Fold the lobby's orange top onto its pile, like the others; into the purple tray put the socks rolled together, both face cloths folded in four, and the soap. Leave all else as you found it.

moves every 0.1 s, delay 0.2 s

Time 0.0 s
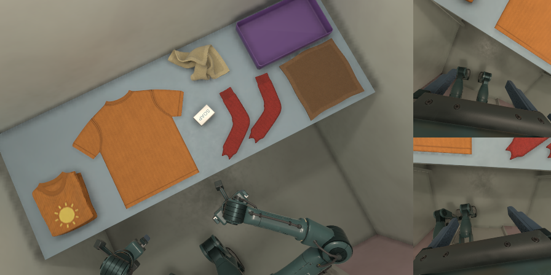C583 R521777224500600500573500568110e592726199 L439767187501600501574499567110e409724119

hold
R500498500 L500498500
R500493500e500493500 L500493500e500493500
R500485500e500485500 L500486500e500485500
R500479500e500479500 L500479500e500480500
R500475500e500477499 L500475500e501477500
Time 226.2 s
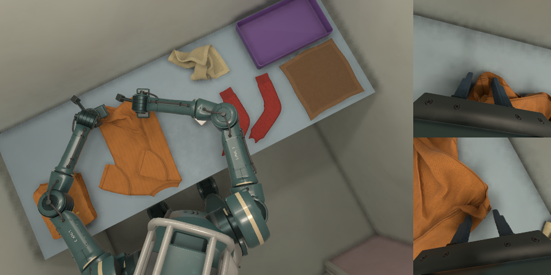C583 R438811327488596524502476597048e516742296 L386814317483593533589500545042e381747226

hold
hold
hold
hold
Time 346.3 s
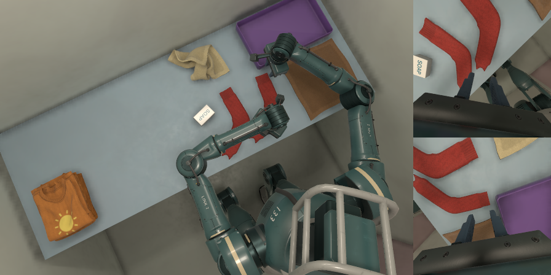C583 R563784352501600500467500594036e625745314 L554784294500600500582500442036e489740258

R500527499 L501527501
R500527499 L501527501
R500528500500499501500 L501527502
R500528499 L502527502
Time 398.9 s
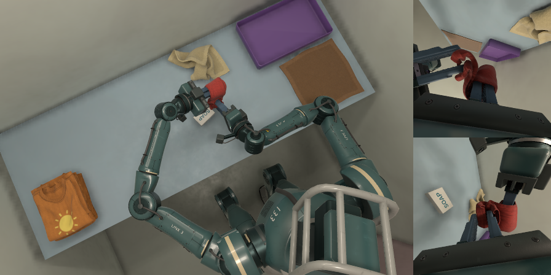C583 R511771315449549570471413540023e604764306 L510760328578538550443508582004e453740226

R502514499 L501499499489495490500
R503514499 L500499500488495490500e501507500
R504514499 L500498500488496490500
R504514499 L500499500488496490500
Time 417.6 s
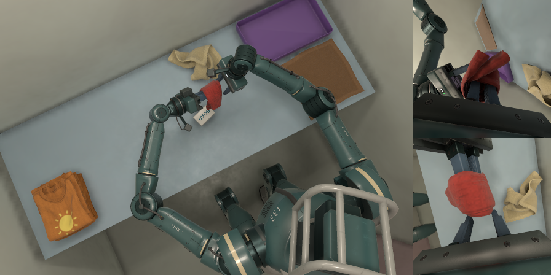C583 R519767332475596489453498588051e596744310 L508763325585526546452575546011e454748225

R523500510 L509516499509503506500e504515499
R523500510498500501500 L510516498508503506500
R523500508498499501500e522500505 L510514498508503506500
R525502506498499502500e528498506 L511513498508503506500
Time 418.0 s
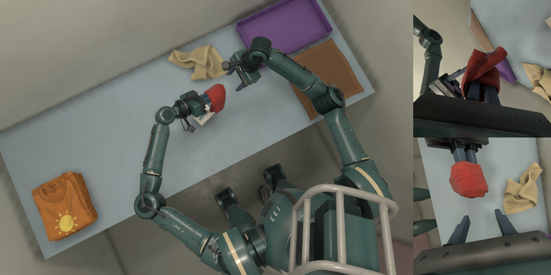C583 R529766336473595487452499588057e604746312 L512770325585527546448563558011e455754225

R527503504497500504500e533504504 L511512498509503506500
R528505500497500504500 L512512498509503506500
R527507496498500504500 L513512498508503506500
R521507492498500504500 L513510497508504506500
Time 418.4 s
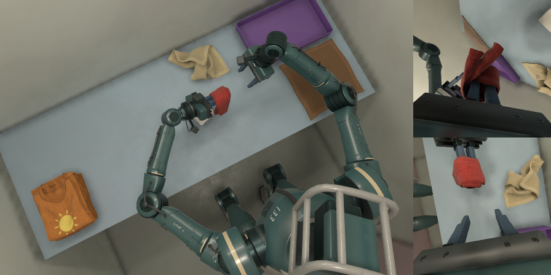C583 R540767338469594483452500588057e617748314 L517776324584529546446550567011e456757225

R514507488497500504500 L513511497508504506500
R507507483497500504500 L513512497508503506500
R502507480498500504500 L513512496508503506500
R499507477498500503500 L513512495508503507500
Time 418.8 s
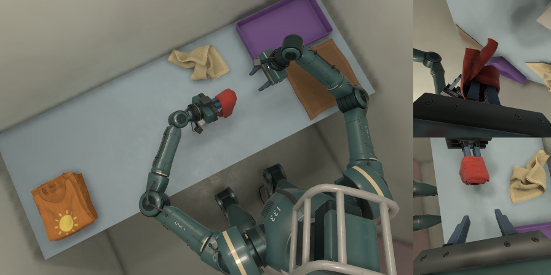C583 R548770334464591480452500588057e628754312 L523781323584531545446537576011e458759226

R496507474498500503500 L513514494508504506500
R494507472498500504500 L513515493508504506500
R492507472497500504500 L514517491508504506500
R492507472497500504500 L515519489508503506500
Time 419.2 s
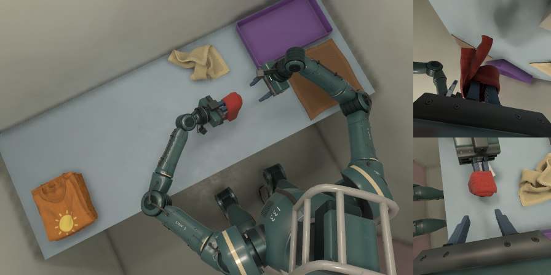C583 R547773323459588477452500588057e632759310 L528787321583533545447522582011e459763225

R491508473498500503500 L515521488508504506500
R492509474498500502500 L513522486507504506500
R492509475 L512521483506503505500
R492510477500500501500 L511520480504502503500
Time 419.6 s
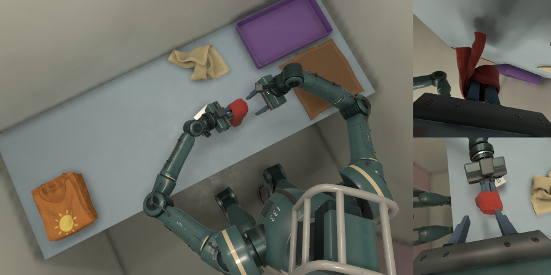C583 R543777311454585475452500588057e633765308 L535795316582536544450506587011e460767223

R491511478 L512519478e497506488
R492512480 L511516478
R494513483 L511512478500500500500
R496511488 L509508482
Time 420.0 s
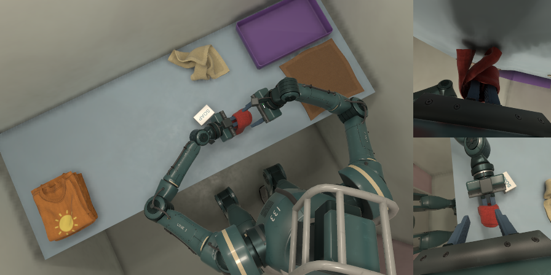C583 R540782301454585474452500588057e631769306 L540804307582537544452500588012e459770218

R497510492 L507505486
R498507495 L504503491
hold
hold
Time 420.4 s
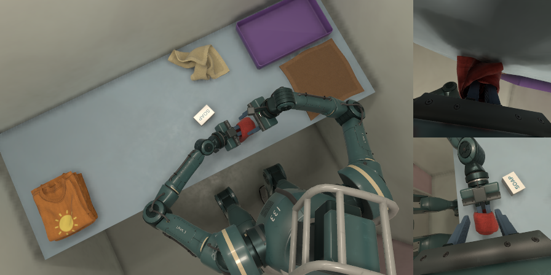C583 R538787297454585474452500588057e631771305 L543807300582537544452500588012e458771214

hold
hold
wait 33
R500501500500500500496
R500502499
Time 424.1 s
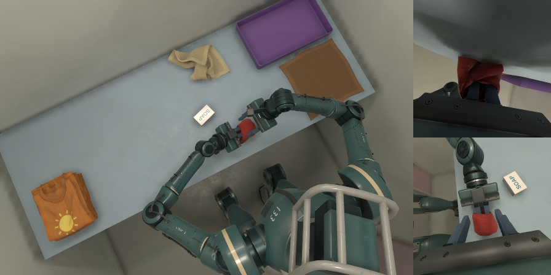C583 R538787296454585474452500588057e631771305 L544807300582537544452500588012e458771214

R499504499500500500497
R498505499
R498506498
R498506498
